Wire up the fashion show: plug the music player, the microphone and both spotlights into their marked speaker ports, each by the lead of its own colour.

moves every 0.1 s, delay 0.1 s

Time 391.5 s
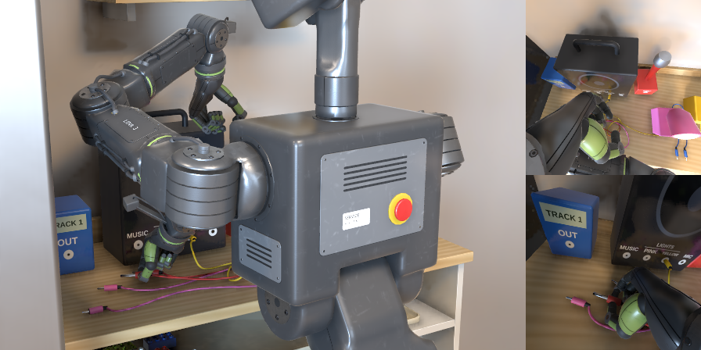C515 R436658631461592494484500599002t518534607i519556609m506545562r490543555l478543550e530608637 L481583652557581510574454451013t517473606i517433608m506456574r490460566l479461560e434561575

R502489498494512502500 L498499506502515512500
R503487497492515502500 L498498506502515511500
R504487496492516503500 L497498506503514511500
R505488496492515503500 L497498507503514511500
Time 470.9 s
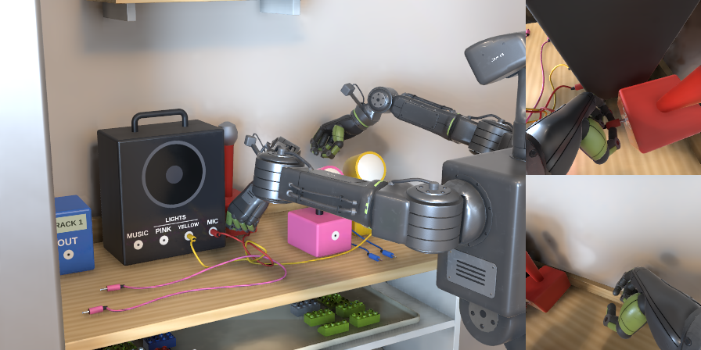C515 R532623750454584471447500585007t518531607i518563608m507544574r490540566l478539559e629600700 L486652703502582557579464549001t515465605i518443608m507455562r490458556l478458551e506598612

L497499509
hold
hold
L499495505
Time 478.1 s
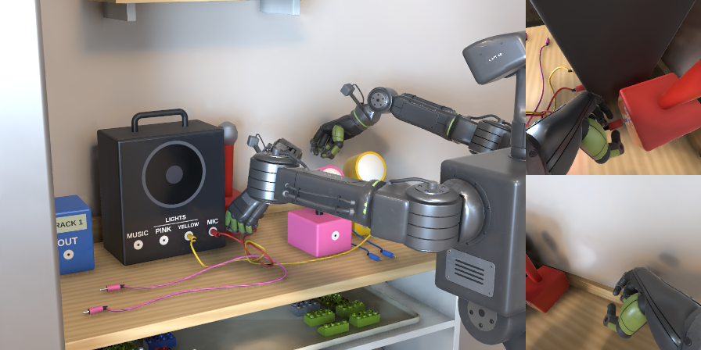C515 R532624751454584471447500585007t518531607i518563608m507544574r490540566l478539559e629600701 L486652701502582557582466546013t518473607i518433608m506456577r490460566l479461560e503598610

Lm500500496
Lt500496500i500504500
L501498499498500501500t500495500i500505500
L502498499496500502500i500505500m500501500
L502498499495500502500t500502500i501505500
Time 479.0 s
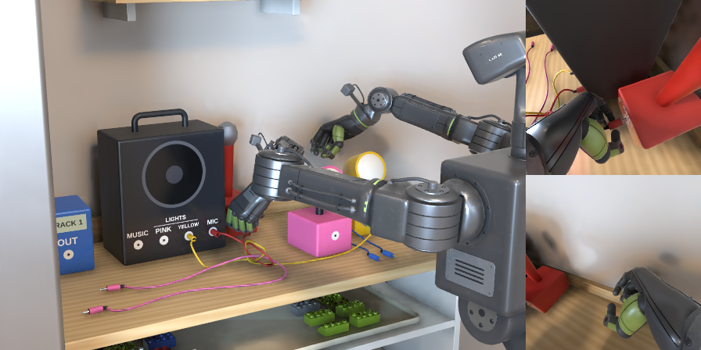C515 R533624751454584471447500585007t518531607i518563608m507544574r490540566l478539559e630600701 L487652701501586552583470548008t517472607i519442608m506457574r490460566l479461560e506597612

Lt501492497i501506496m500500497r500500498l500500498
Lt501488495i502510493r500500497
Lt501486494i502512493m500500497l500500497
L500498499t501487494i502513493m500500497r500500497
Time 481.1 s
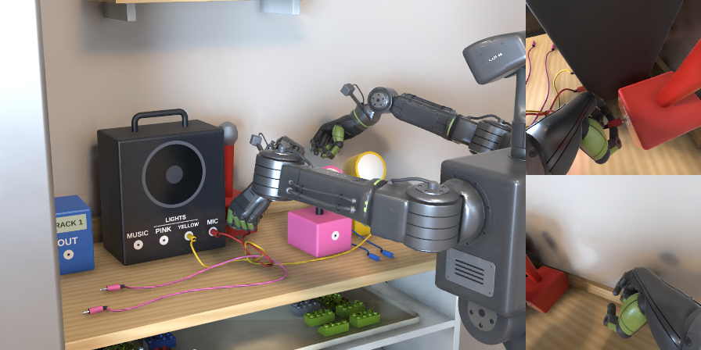C515 R533624751454584471447500585007t518531607i518563608m507544574r490540566l478539559e629600701 L487652701500586552582471549001t517465605i519444607m506455563r490457556l478458551e506597613

L500499502500499500500
L498498503t504474482i507528477m500500499
L498498505
L498498507500500500500
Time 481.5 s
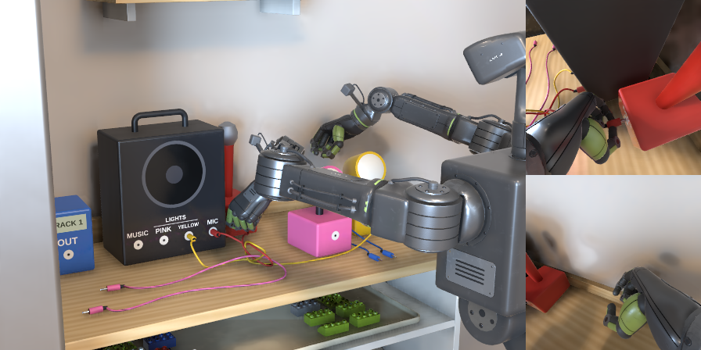C515 R533624750454584471447500585007t518531607i518563608m507544574r490540566l478539559e629600701 L486652702499586552581471550000t516464604i518443608m506455563r490457556l478458551e507597614

L498498507500499500500
L497498508500498500500
hold
L498498506500500500500
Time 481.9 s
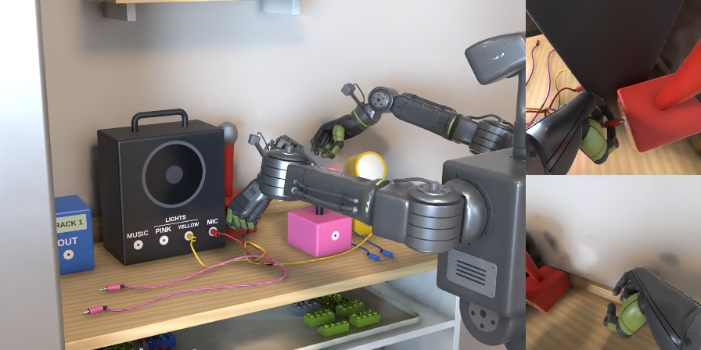C515 R533623750454584471447500585007t518531607i518563608m507544574r490540566l478539559e629600701 L486652703498586551580471553000t513462603i518442608m506455563r490457556l478458551e509598616

hold
hold
hold
hold
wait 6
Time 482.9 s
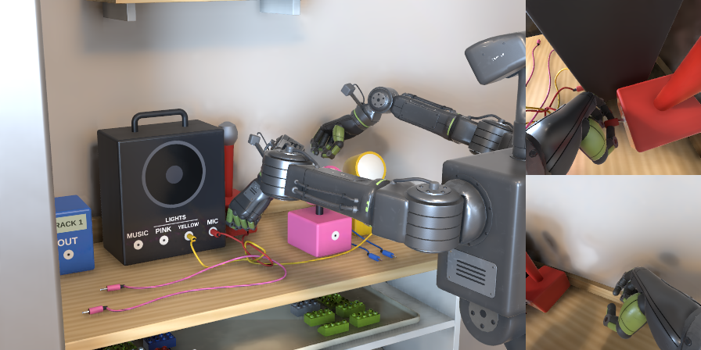C515 R533624750454584471447500585007t518531607i518563608m507544574r490540566l478539559e629600700 L486652703497586551579471553000t513462602i518442608m506455563r490457556l478458551e509598617

hold
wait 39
L498497505500498500500e507496508
L498496506499495499500
L498496506498494499500
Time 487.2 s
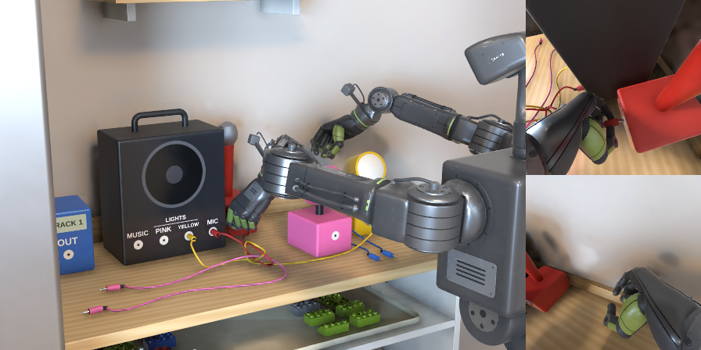C515 R533624750454584471447500585007t518531607i518563608m507544574r490540566l478539559e629600700 L486652703496586550578471556000t513462602i518442608m506455562r490457556l478458551e510598617

L498496506498494499500
L498496506499496500500
hold
Lt509478486i507530477
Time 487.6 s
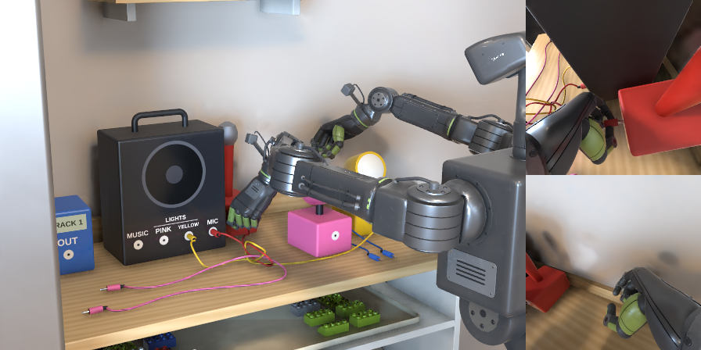C515 R533624750454584471447500585007t518531607i518563608m507544574r490540566l478539559e629600700 L486652703493588547572472563000t511461602i518441608m506455562r490457556l478458551e514598621

L498496505501501500500
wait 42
L499497506
hold
L499497508
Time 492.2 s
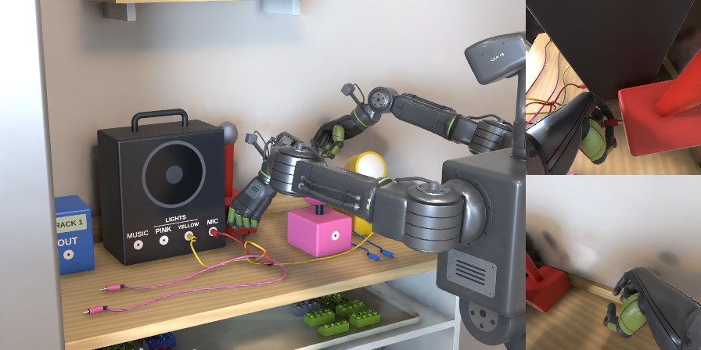C515 R533624750454584471447500585007t518531607i518563608m507544574r490540566l478539559e629600701 L486652703493588548572471563000t511461602i518441608m506455562r490457556l478458551e514598621

L498497509
L498497509
L499496507
hold
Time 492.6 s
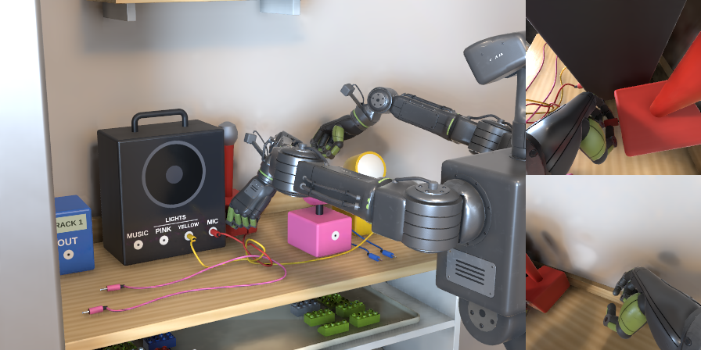C515 R532624751454584471447500585007t518531607i518563608m507544574r490540566l478539559e629600701 L485652705493588548572471563000t512461602i518441609m506455562r490457556l478458551e516598623

hold
hold
hold
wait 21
L500496501501505501500
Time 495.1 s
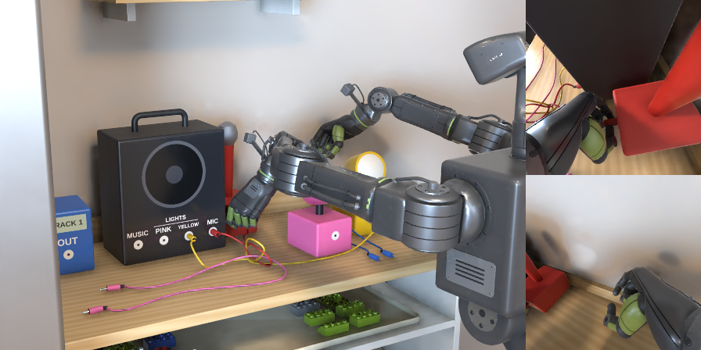C515 R533624750454584471447500585007t518531607i518563608m507544574r490540566l478539559e629600701 L485652706494588548572471563000t512460602i518441609m506455562r490457556l478458551e516598623

L501497498502509501500
L501498495503510502500
L501498494503509502500
L501498494501506501500
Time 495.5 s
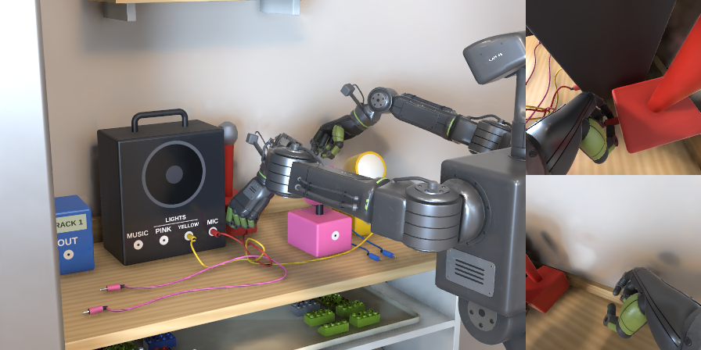C515 R533624751454584471447500585007t518531607i518563608m507544574r490540566l478539559e629600701 L485652705497586550578471555000t514461602i518441609m506455562r490457556l478458551e511598619

hold
hold
hold
hold
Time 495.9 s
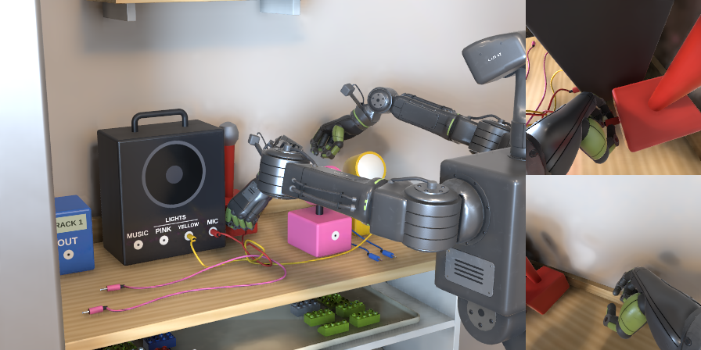C515 R533624751454584471447500585007t518531607i518563608m507544574r490540566l478539559e630600701 L485652704498586551581471551000t515461602i518441609m506455562r490457556l478458551e508597616

hold
L500497499
hold
hold
hold
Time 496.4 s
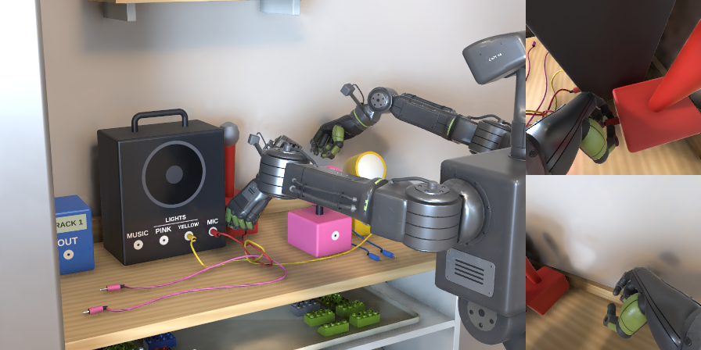C515 R532624751454584471447500585007t518531607i518563608m507544574r490540566l478539559e630600701 L485652704499586551581471551000t514461602i518441609m506455562r490457556l478458551e508597616

hold
hold
hold
Lt507478486i507530475
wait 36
L502497497
L502497496
L502497496
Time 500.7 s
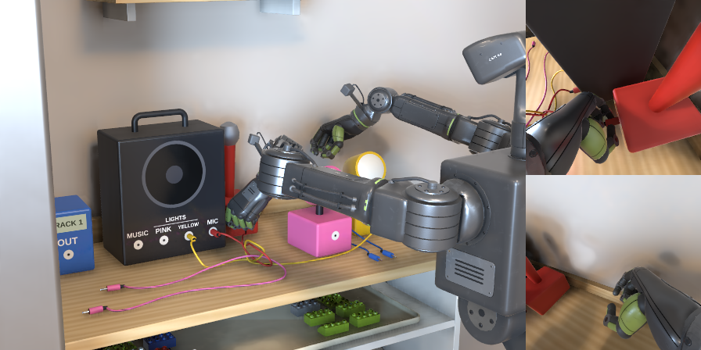C515 R532624751454584471447500585007t518531607i518563608m507544574r490540566l478539559e630600701 L485652704499586551581471550000t515461602i518441609m506455562r490457556l478458551e508597616

hold
hold
hold
hold
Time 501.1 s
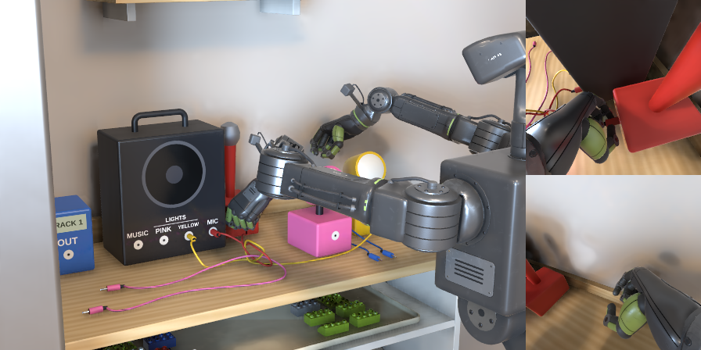C515 R533624751454584471447500585007t518531607i518563608m507544574r490540566l478539559e630600701 L486652703499586551581471550000t515461602i518441609m506455562r490457556l478458551e508597615

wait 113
Li507529476
Lt505484493i505523483m500500502r500500502l501501501
Lt504498500i502507494m500501507r500503504l501502505
Lt503509505i500495498m500501507r500502508l501502507
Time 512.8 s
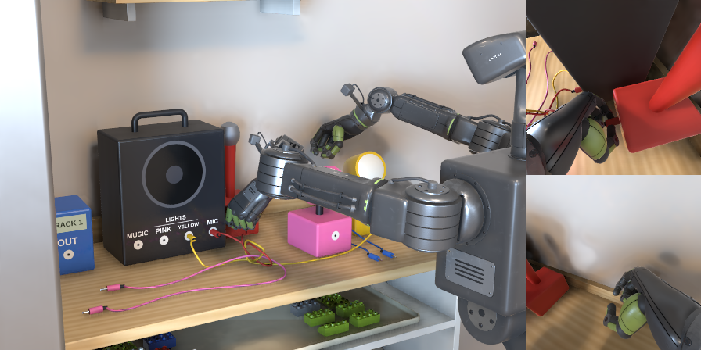C515 R532624751454584471447500585007t518531607i518563608m507544574r490540566l478539559e630600701 L486652703499586551581471551000t515461603i518441609m506455563r490458558l479459552e508597615

Lt503511503i499493498m500501509
Lt502510502i499493498m500500508r500500504l500500503
Lt500505501i499496500m500500503r500500502l500500502
Lt499500500i499500500m500500503
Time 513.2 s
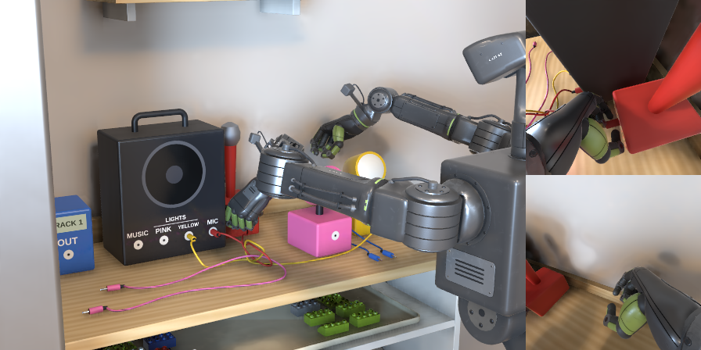C515 R533624751454584471447500585007t518531607i518563608m507544574r490540566l478539559e630600701 L486651703498586552581471550013t518473606i518434607m506457573r490460565l479460559e508597615

Li500501501r500500501
Lm500500503
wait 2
L501501498m499499502
L501497495
L502492491
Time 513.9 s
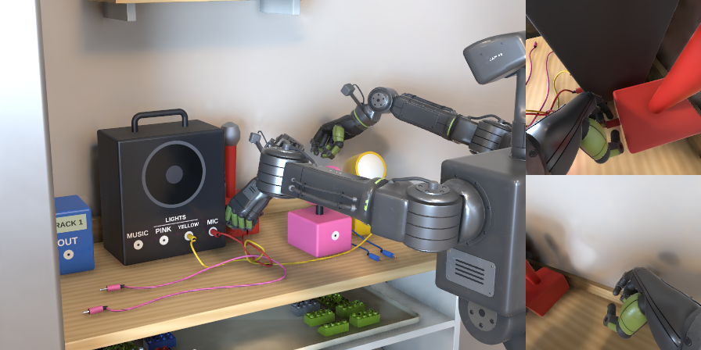C515 R533624751454584471447500585007t518531607i518563608m507544574r490540566l478539559e629600701 L486651703499586551581471550011t517472606i518434608m506457575r490460566l479461560e508597615

L502487489
L503487489m500500499
L502492492
hold
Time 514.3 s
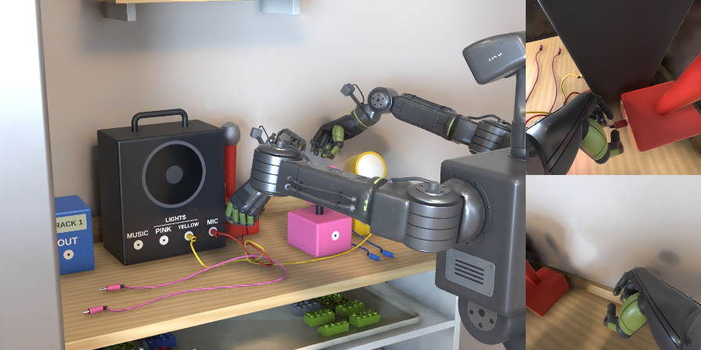C515 R533624751454584471447500585007t518531607i518563608m507544574r490540566l478539559e630600701 L487647699499586551582471550011t517472606i518435608m506456576r490460566l479461560e505594611

hold
hold
hold
R501495498e497497499 L499495498i499499499e501494501
R501488498e497490499 L499488498e501487501
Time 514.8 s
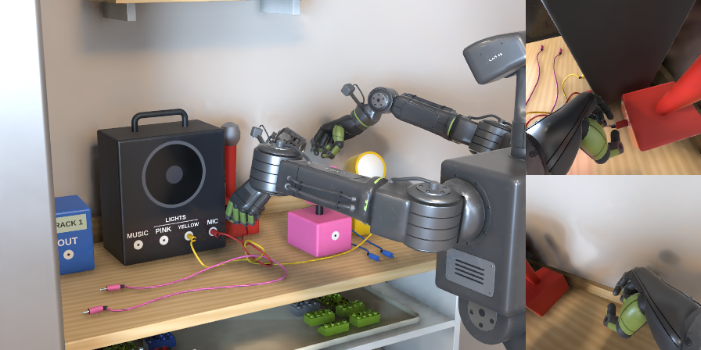C515 R533624751454584471447500585007t518531607i518563608m507544574r490540566l478539559e630600701 L487647699499586551581471550011t517472606i518435608m506456575r490460566l479461560e505594611

R500481498e497482499 L499480499e501482501
R501475498e497476499 L500475498i499498500e501478501
R501470498e496473499 L500470498i499498501e501475501
R501470498e495473498 L499469498i499498501e501475501
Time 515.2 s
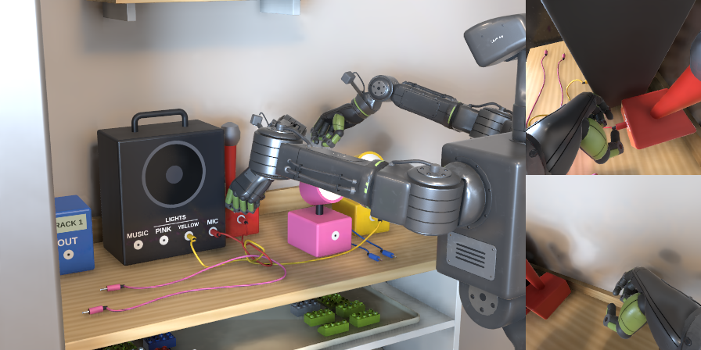C515 R533615751454584471447500585007t518531607i518563608m507544574r490540566l478539559e630593701 L487638699499586551581471550011t517472606i518435607m506457575r490460566l479461560e505586611

R500474498e495476498 L499473498e501477501
R500475498e496477499 L499475498i499498500e501478501
R500477498e497478499 L499476498e501478501
R501477498e497478499 L499476498e501478501
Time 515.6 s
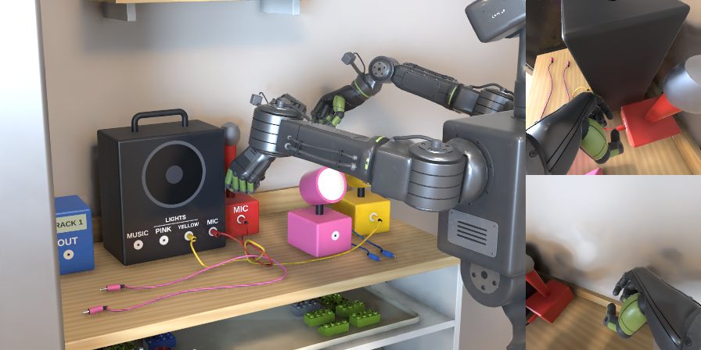C515 R533605751454584471447500585007t518531607i518563608m507544574r490540566l478539559e629582701 L487628699499586551581471550011t517472606i517435608m506457575r490460566l479461560e505575611

R501480498e498480499 L500480497e501480501
R501486498e498485499 L500486497e501485502
Li499498500
L499498498
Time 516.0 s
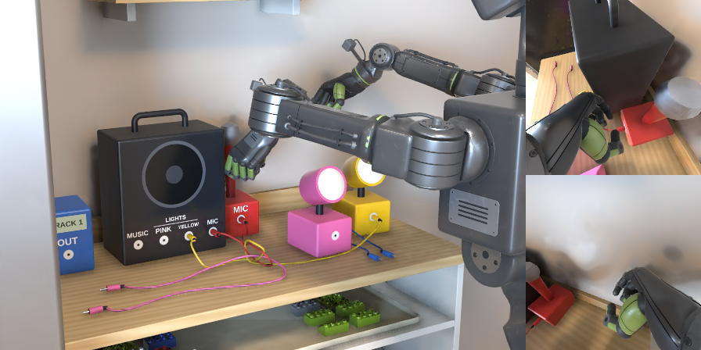C515 R533597751454584471447500585007t518531607i518563608m507544574r490540566l478539559e630574701 L487619699499586552581471550011t517472606i517435608m506456575r490460566l479461560e505567611

hold
Li499498500
hold
hold
hold
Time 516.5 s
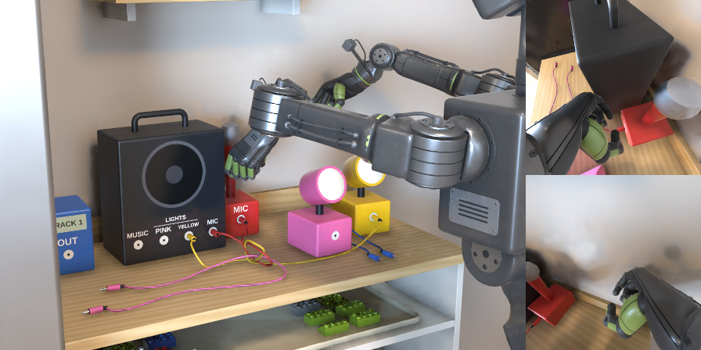C515 R533597751454584471447500585007t518531607i518563608m507544574r490540566l478539559e630574701 L487619699498586551581471551011t517472606i517434608m506456575r490460566l479461560e505566611

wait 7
Li499498501
hold
hold
hold
hold
Li500499499
hold
Li500500499
hold
hold
hold
Li499499501
hold
R500498497t500497500i500503500
R502498489503500500500t498487500i498515499 Li499499500
R505497479506499501500t497484506i497519506
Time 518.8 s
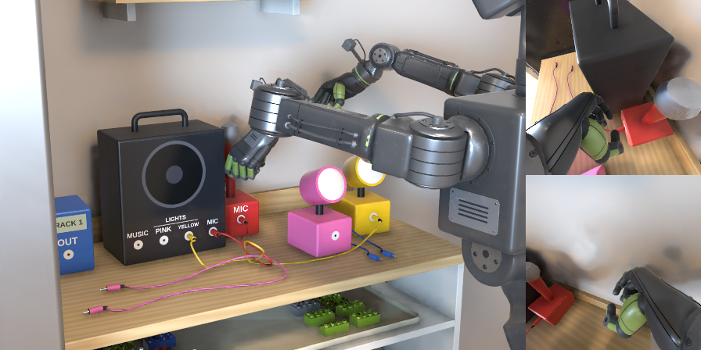C515 R533597750454584472447499585010t518529607i518565608m507544574r490540566l478539559e630573701 L487619699498586551581471551011t517472606i517435608m506457575r490460566l479461560e505566611

R510499469508498503500t497485506
R513500462510498504500
R518504456512497506500
R521506451514496508500e545513503
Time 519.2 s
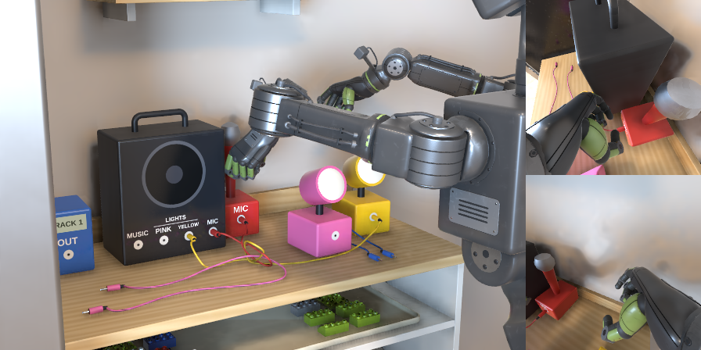C515 R537597738450585483446485583036t515512613i515583614m507544574r490540566l478539559e644577705 L487619699498586551581471551011t517472606i517434608m506457575r490460566l479461560e505566611

R525511450514495510500
R527514452513494511500 Li500499499
R528516456511493512500
R528519458510492512500
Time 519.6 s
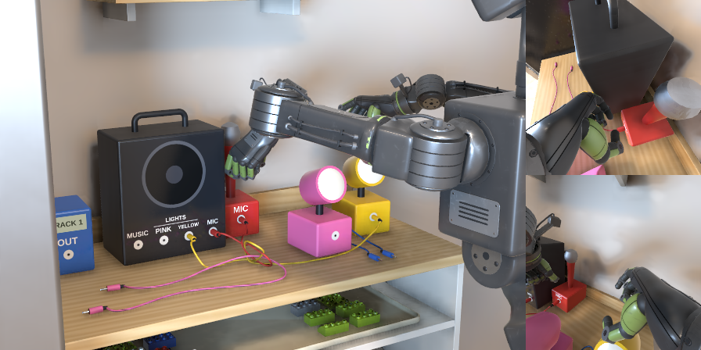C515 R548601719438578496445460573037t514511613i515583614m507544574r490540566l478539559e665586705 L487619699498586551581471550011t517472606i517435607m506457575r490460566l479461560e505567611

R528522460509491512500 Li499498500
R528523462508489512500
R528524464507487511500
R526524467506485510500
